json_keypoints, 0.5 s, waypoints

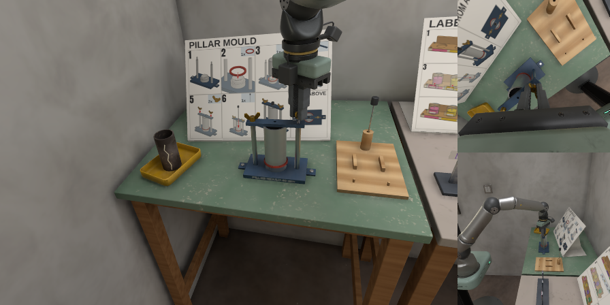R 572 261 165, -1 0 -100, -58 -81 0, 12. Camera 8 213 460, 77 30 -57, 29 -95 -11
{"arm": {"points": [572.9, 260.8, 285.2, 581.4, 273.6, 165.1, 563.0, 247.9, 165.2]}}

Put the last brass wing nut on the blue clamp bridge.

{"arm": {"points": [572.9, 260.8, 276.5, 578.1, 268.9, 156.4, 566.4, 252.6, 156.5]}}
